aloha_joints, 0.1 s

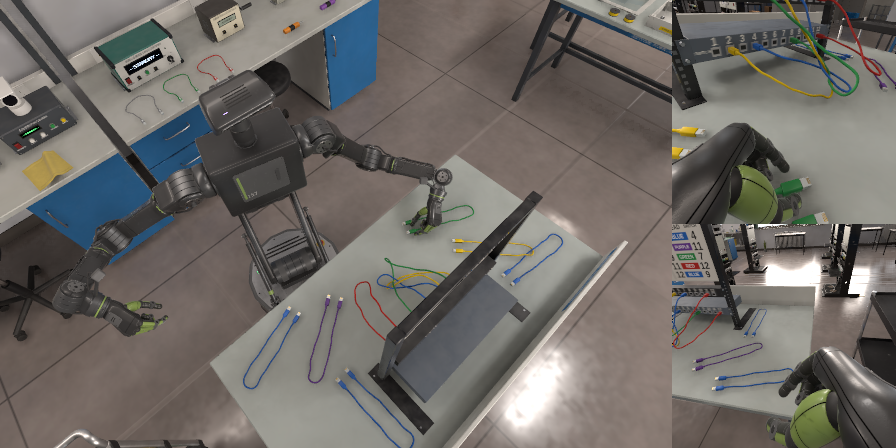R joints -20 63 52 102 112 -91 6, 329 -424 287, -12 63 -77, 98 18 -1, 14, tips 15 26 124, 15 67 125, 6 44 74, -10 40 66, -22 39 60. L joints -6 37 40 75 84 -94 -33, 323 467 25, -11 -63 -77, -98 18 0, 15, tips 15 -26 124, 15 -68 126, 6 -44 74, -10 -40 66, -21 -39 60. Torso joints 449. Base. Camera 859 -54 1322, -47 17 -87, 44 90 -6
[-0.103, 0.639, 0.694, 1.304, 1.459, -1.638, -0.579, 0.15, 0.015, -0.026, 0.124, 0.015, -0.068, 0.126, 0.006, -0.044, 0.074, -0.010, -0.040, 0.066, -0.021, -0.039, 0.060, -0.355, 1.102, 0.909, 1.780, 1.948, -1.583, 0.100, 0.15, 0.015, 0.026, 0.124, 0.015, 0.067, 0.125, 0.006, 0.044, 0.074, -0.010, 0.040, 0.066, -0.022, 0.039, 0.060, 0.449, 0.000, 0.000, 0.000]

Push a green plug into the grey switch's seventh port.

[-0.102, 0.624, 0.684, 1.290, 1.449, -1.621, -0.600, 0.15, 0.015, -0.026, 0.124, 0.015, -0.068, 0.126, 0.006, -0.043, 0.074, -0.010, -0.040, 0.066, -0.022, -0.039, 0.059, -0.355, 1.102, 0.909, 1.780, 1.948, -1.582, 0.100, 0.15, 0.015, 0.027, 0.124, 0.015, 0.067, 0.125, 0.006, 0.044, 0.073, -0.010, 0.040, 0.066, -0.021, 0.039, 0.060, 0.449, 0.000, 0.000, 0.000]
